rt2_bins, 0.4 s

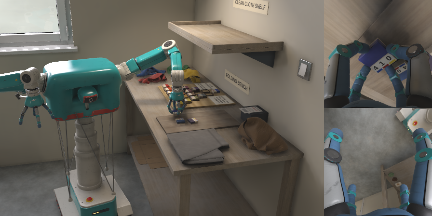R 419 -317 956, 0 1 -100, 0 100 1, 126, tips 0 -73 123, 72 0 123, 0 72 123, -72 0 123. L 391 453 851, 1 0 -100, 20 98 0, 41, tips 0 27 122, 28 0 123, 0 -27 123, -27 0 123. Base. Camera 1997 -448 1623, -83 41 -38, 44 90 1

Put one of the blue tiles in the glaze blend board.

0 128 128 128 128 128 128 0 128 128 128 128 128 128 128 128 128 128 128 128 104 159 145 128 128 96 201 128 128 128 128 128 128 128 128 128 128 128 128 128 128 128
